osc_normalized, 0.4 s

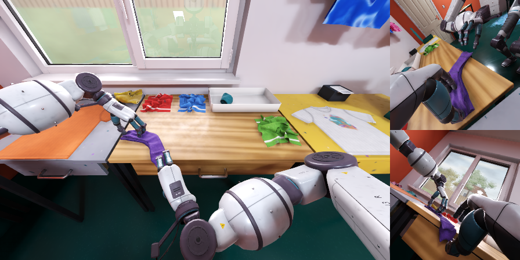R 532 111 778, 72 32 -61, 56 24 79, 70, tips 21 13 153, 30 103 155, 6 103 155. L 735 313 783, 1 0 -100, 13 99 0, 60, tips 22 -18 154, 30 -98 155, 6 -98 155. Base. Head 0 42. Camera 265 0 1220, 74 0 -67, 0 -100 0

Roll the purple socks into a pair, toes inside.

[0.023, 0.007, -0.106, 0.021, -0.055, -0.001, -0.18, 0.000, 0.000, 0.000, 0.000, 0.000, 0.000, 0.000, 0.000, 0.000, 0.000, 0.000, 0.000, 0.000, 0.000, 0.000, -0.03, 0.000, 0.000, 0.000, 0.000, 0.000, 0.000, 0.000, 0.000, 0.000, 0.000, 0.000, 0.000, 0.000, 0.000]
